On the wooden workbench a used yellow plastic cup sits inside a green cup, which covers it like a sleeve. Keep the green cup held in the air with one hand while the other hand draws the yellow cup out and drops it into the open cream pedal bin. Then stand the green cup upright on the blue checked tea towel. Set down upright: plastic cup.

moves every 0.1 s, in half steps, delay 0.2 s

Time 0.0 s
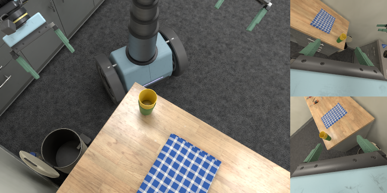C567 R446665342555567450423518439110e394679418 L573656377449556434414471542110e623684453

hold
R504500499501494503500 L491512495498502499500
R511502497501486509495 L476532488494504498500
R519504494500480513500 L463554479490506499500
R526506492500476513497 L454570474488508498500
R532506491502474513500 L449578471488508498500
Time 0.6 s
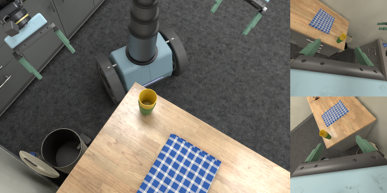C567 R449665341556570456428514432105e393676415 L568662375448553434415474546110e620689455

R537506489501472515500 L447578470486510498500
R540506488501470517500 L444578471486510498500
R542506488501470517495 L446580472486510498500
R540506488501470517500 L446578472486510498500
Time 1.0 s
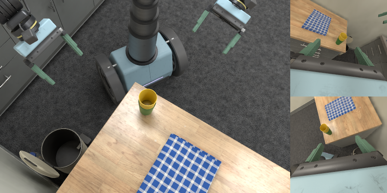C567 R457667339555577469443508418102e392667407 L556679368444548433418480554110e612699459

R540504488501468517500 L446578472486510498500
R540504486501468517500 L447578470486508498500
R538506487503470518495 L447580470486508498500
R538506487501470517500 L447580470486510498500
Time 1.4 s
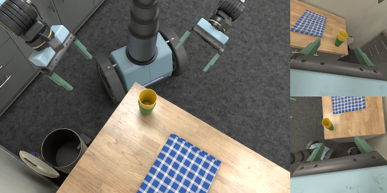C567 R465668337550584482463502407097e392652397 L544697362440542432422488562110e603706462

R540506488501470515500 L447578470487510496500
R537504489501472515500 L449576469489508496500
R533504490501474515496 L450574465490506499500
R526504492500476513500 L458564467492504499500
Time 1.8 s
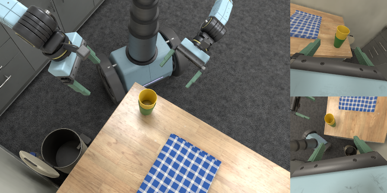C567 R474670334542591494485500401092e397634387 L532714355436537433427496568110e595709460

R519502494501478511500 L469550473494502498500
R509502497502484507500 L483532482
hold
hold
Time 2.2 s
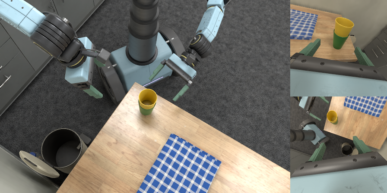C567 R478671333535594501501500400088e403623382 L525725349434534433429500570110e589709456

L500498500
R500498500
L485506489
L464518474500500500492
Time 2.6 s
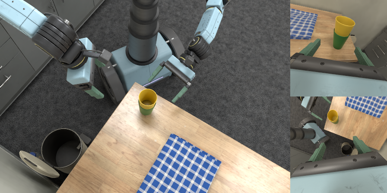C567 R478670333535594501501500400088e403623382 L525725349434534433429500570110e589709455

L448526460
L442530452500500500482
L450524454
L463518465
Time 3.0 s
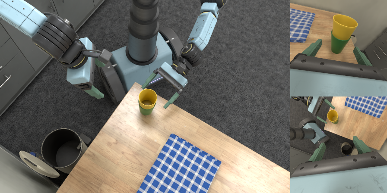C567 R478670333535594501501500400088e403623382 L514730341434534433429500570088e580706447

L479512481
hold
L501502498
L501500498500500500472
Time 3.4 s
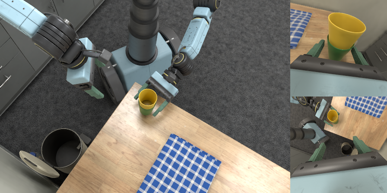C567 R478670333535594501501500400088e403623382 L509733336434534433429500570086e574703441

hold
hold
hold
hold
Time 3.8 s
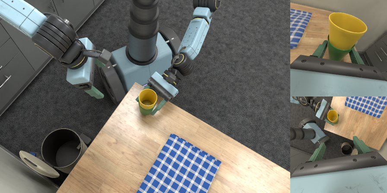C567 R478670333535594501501500400088e403623382 L509733336434534433429500570060e573703441

hold
R522512503499500502500 L499484502500506500500
R548524507 L497464503500512500500
R572534513e535476471 L497444503500520500500
R582542514 L497434503500526500500
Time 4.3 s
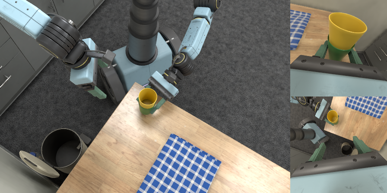C567 R483673333534594501501500400088e405620379 L509729336431534436432500573060e575702440

R587544516 L499436502500528500500
R587542516499502497500 L500448500500526500500
R573536513 L500472500500516500500
R556528510
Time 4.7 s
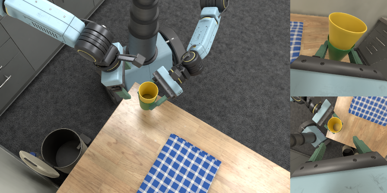C567 R501682337534594500501500400088e418614371 L509717337420535451448500585060e579695434

R532516506 L500500500
R512504502500500500500
R500500500
hold
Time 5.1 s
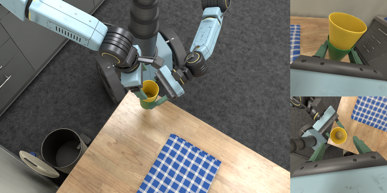C567 R508686339534594500500500400088e425612368 L509716337419535453450500586060e579695433

hold
hold
R508522501500500500496
R519546500
R526558498
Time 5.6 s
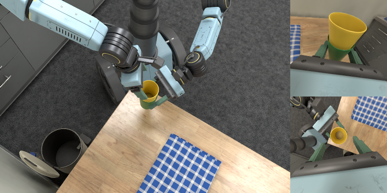C567 R508686339534594500500500400087e425612367 L509716337419535452449500586060e579695433

R524556497e540500479
R519546500
R515534501
R506518500
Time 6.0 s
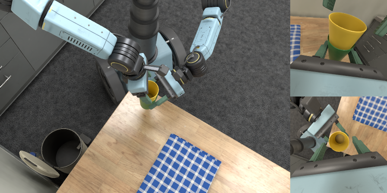C567 R513699339534594500500500400084e434613363 L509716337419535452449500586060e579694433

hold
hold
R500500500500500500478
hold
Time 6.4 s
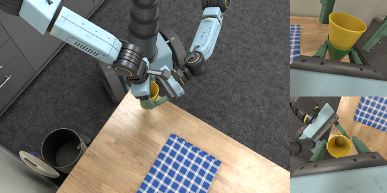C567 R515702339534594500500500400084e435613362 L509716337419535452449500586060e579694433

hold
hold
hold
hold
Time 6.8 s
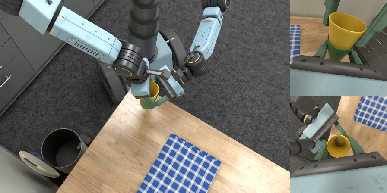C567 R515702339534594500500500400064e435613362 L509716337419535452449500586060e579694433

R500486500
R500468500
R501448503
R499434502
R500432500
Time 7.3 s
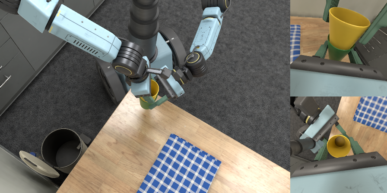C567 R515697339534594500500500400064e434611363 L509716337419535452449500586060e579694433

R499440502
R500464500
hold
R500500500
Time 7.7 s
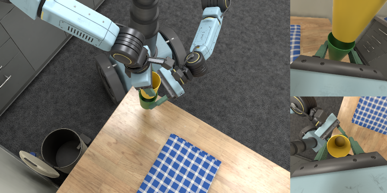C567 R515684339534594500500500400064e431607366 L509716337419535452449500586060e579694433

hold
R496500501 L503500499
R473500498 L511498491500494500500
R446504493 L523496480500488500500
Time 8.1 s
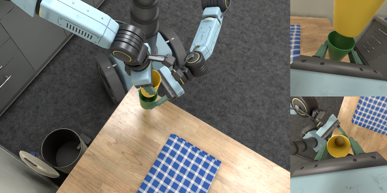C567 R514684339534594500500500400064e431607366 L509716337419535452449500586060e579694433

R421514489498508499500e431536526 L535494469500486500500
R408528487498516499500 L542486461499484502500
R408546487501522498500 L544476455499484502500
R416562487501524498500 L542466455500482500500
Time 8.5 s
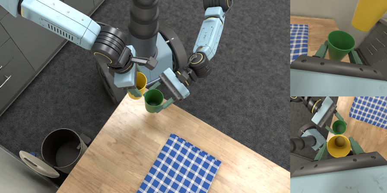C567 R499687336535594497494499400064e417614372 L516714330424534444441500581060e581693432

R420570487498526499500 L533456456500480500500
R422570487498528499500 L526450460500480500500e504482487
R421572489498530499500 L522444463500480500500
R421572489498532499500 L521444463500480500500
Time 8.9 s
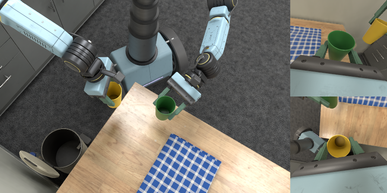C567 R481701334535593490475499403064e404627380 L524705321433534434430500572060e583688428

R422570487500532500500 L521444463500478500500
R422570487500532500500 L520444464500478500500
R420572489498534499500e473572550 L520444464500478500500
R420572489499534497500e478558550 L520444464500478500500
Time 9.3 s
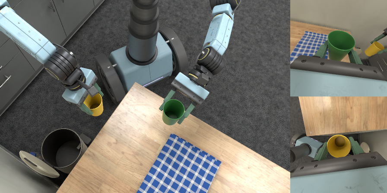C567 R464717331532593482453499412064e395643390 L528693313444534424420500559060e583683424

R420572489499534497500 L520442464500478500500
R422570487498534499500 L520446464500480500500
R421570489498532499500 L520444464500480500500e488460477
R421570489498532499500 L520444464500480500500e498448474
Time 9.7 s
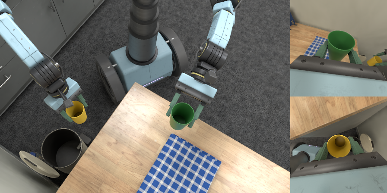C567 R447732328528592473432499427064e391653399 L533681305457534417411500546060e581676420

R421570489498532499500 L520444464500480500500e502438475
R421570489496532499500 L522444465500480500500e499434477
R421570489499530497500 L519446466500482500500e496432480
R421570491499528497500 L518448470500484500500e492434480
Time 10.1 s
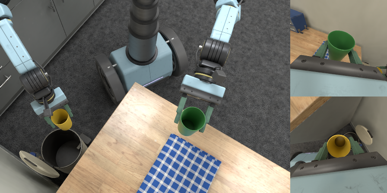C567 R430748325521591465416499446064e391660403 L538668297470535411405500532060e580663415

R423572490498526499500 L516456476500486500500e490444486
R430580494498524499500 L512468481500486500500e485458493
R445586495498520499500 L507484490e490478497
R459592497500514500500 Le498494499
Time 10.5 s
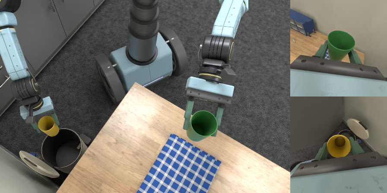C567 R413764323515591461407500463064e395673405 L541659291481534408402500521060e578651411

R477580499500506500500
R492562499
R498534499
R500512500
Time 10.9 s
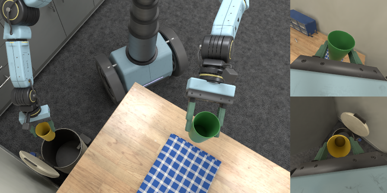C567 R408782322513591460405500469064e405687404 L541659291481535408402500520060e577650411

hold
hold
hold
R500504500 L500504500
R500512500e501516503 L500514500e500512500
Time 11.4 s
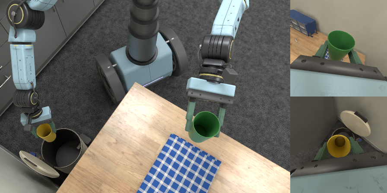C567 R408783322513591460405500469064e406688404 L541659291481535408402500520060e577650411

R500524500e499528504 L500524500e500524500
R499534502e497534503 L500534500e500534500
R500540500e500540500 L500538500e500540500
R500548500e505546497 L500548500e500546500
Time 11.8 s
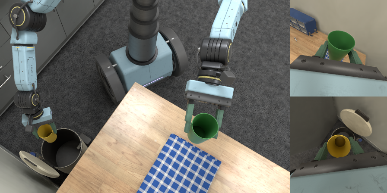C567 R408787322513591460405500469064e407692404 L541663291481535408402500520060e577653411

R500550500e508548496 L500550500e500546500
R500544500e504544499 L500546500e500542500
R500540500e500540500 L500540500e500540500
R500538500e498540499 L500538500e500540500
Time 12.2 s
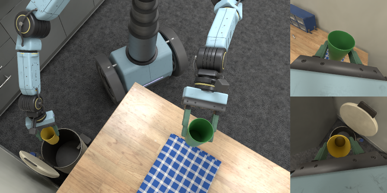C567 R408799322513591460405500469064e408704404 L541674291481535408402500520060e577665411

R500540500e500540500 L498540499e500542500
R500538500e500538500 L498538499e500540500
R500538500e498538499 L500536500e502538501
R500540500e498540499 L500540500e502540501
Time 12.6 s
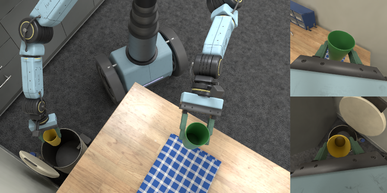C567 R408808322513591460405500469064e408713403 L541683291481534408402500520060e577674411

R500542500e500542500 L500544500e502544501
R500542500e502544501 L500544500e502544501
R500540500e500540500 L500538500e502540501
R500540500e500540500 L500538500e502540501
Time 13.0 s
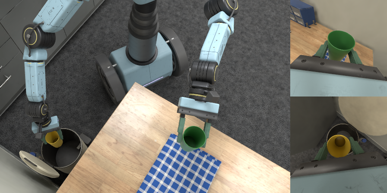C567 R408817322513591460405500469064e408722403 L541692291481534408402500520060e577683411

R498540499e500540500 L500540500e502542501
R500540500e500540500 L500542500e502542501
R500538500e498538499 L500540500e502542501
R500538500e500540500 L500538500e500540500
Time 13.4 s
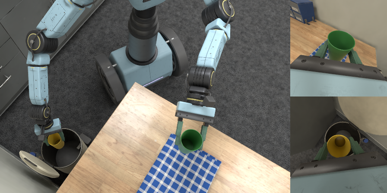C567 R407825322513591460405500469064e408729403 L541700291481534408402500520060e577690411

R500540500e500540500 L500540500e500540500
R500540500e500540500 L500540500e500540500
R500540500e500540500 L500540500e502540501
R500538500e497538501 L500536500e502540501
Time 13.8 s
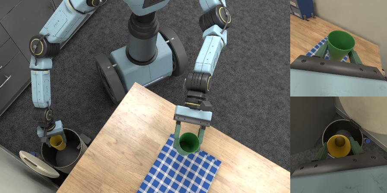C567 R408833322513591460405500469064e408737403 L541709291481535408402500520060e577698411

R500532500e491534503 L500530500e500538500
R500522500e490524505 L500522500e500528500
R499512502e495514503 L500512500
hold
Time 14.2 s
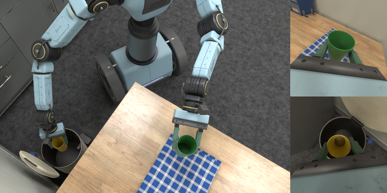C567 R408842322513591460405500469064e406747404 L541717291481535408402500520060e577708411

R500500500
hold
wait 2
R500500500500500500528
hold
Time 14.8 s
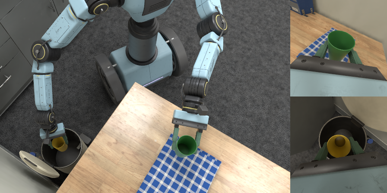C567 R408842322513591460405500469064e406747404 L541718291481535408402500520060e577709411

hold
hold
hold
hold
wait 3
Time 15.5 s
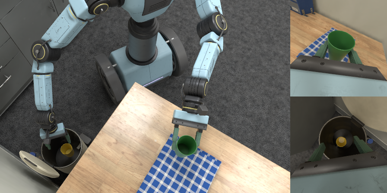C567 R408842322513591460405500469092e406747404 L541718291481535408402500520060e577709411

hold
hold
hold
R503476505 L500522500
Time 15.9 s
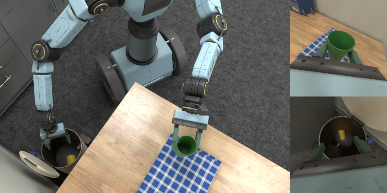C567 R408842322513591460405500469092e406747404 L541718291481535408402500520060e577709411

R505448512 L500542500e504512501
R507424517 L500550500e503514503
R512410521500500500500 L502546501
R515404524e446406516 L499536502
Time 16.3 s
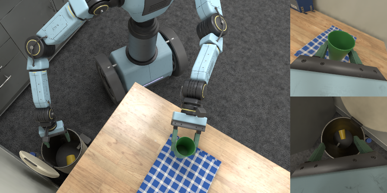C567 R408832325513591460405500469092e398738407 L541725291481534408402500520060e578711411

R517408525e460434531 L500522500
R514422521e474462540 L500518500
R508440515e485486539 L500516500
R501466509e493500527 L500510500
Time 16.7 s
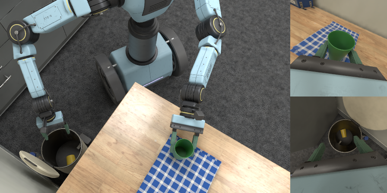C567 R412814330513591460405500469092e390724411 L541730291481534408402500520060e577714412

hold
R498500499
hold
L500498500500500500534
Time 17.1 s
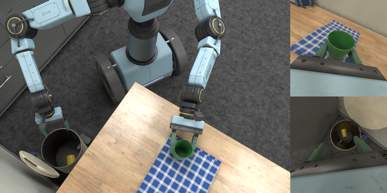C567 R412808331513591460405500469092e388723416 L541732291481535408402500520060e577715412

hold
L500500500
hold
hold
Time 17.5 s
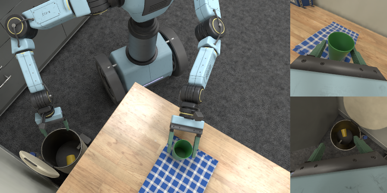C567 R412808331513591460405500469092e388723416 L541732291481535408402500520092e577715412

hold
L501500504
L503492522
L509482543
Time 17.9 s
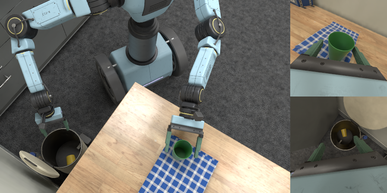C567 R412808331513591460405500469092e388723416 L541732291481535408402500520094e578715412

L516468566
L517456579
L515452570
L511458552
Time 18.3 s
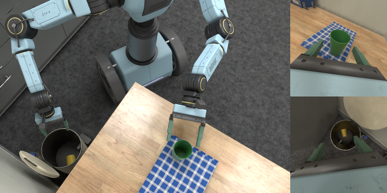C567 R412808331513591460405500469092e388723416 L544725305481534408402500520094e593721417

R500500500 L506476527
L501492509
hold
hold
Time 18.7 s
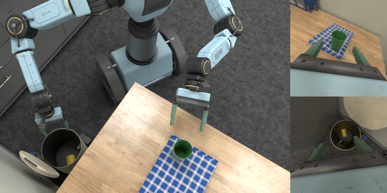C567 R412808331513591460405500469092e388723416 L546719312481534408402500520094e599721420

hold
hold
hold
hold
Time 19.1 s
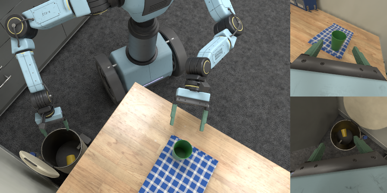C567 R412808331513591460405500469092e388723416 L545719312481534408402500520094e599721420

hold
hold
hold
hold
